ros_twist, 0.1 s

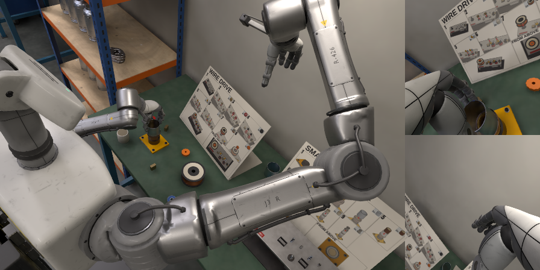R 646 -173 566, 0 0 -100, 100 0 0, 104, tips 9 -10 133, 25 112 135, 7 113 135, -11 113 131. L 550 229 117, 0 0 -100, -100 -5 0, 53, tips 12 -13 134, 27 -82 135, 7 -82 136, -12 -46 60. Base. Camera -27 -405 1048, 55 36 -75, 63 -77 9

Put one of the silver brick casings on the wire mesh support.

right_twist: {linear: {x: 0.000, y: 0.000, z: 0.000}, angular: {x: 0.00, y: 0.00, z: 0.00}}
right_gripper: {position: 0.104}
right_thumb: {thumb_x: 0.000, thumb_y: 0.000, thumb_z: 0.000}
right_index: {index_x: 0.000, index_y: 0.000, index_z: 0.000}
right_middle: {middle_x: 0.000, middle_y: 0.000, middle_z: 0.000}
right_ring: {ring_x: 0.000, ring_y: 0.000, ring_z: 0.000}
left_twist: {linear: {x: 0.000, y: 0.000, z: 0.000}, angular: {x: 0.00, y: 0.00, z: 0.00}}
left_gripper: {position: 0.062}
left_thumb: {thumb_x: 0.000, thumb_y: 0.000, thumb_z: 0.000}
left_index: {index_x: 0.000, index_y: -0.022, index_z: 0.000}
left_middle: {middle_x: -0.001, middle_y: -0.024, middle_z: 0.000}
left_ring: {ring_x: 0.000, ring_y: 0.005, ring_z: 0.030}
cmd_vel: {linear: {x: 0.000, y: 0.000}, angular: {z: 0.00}}
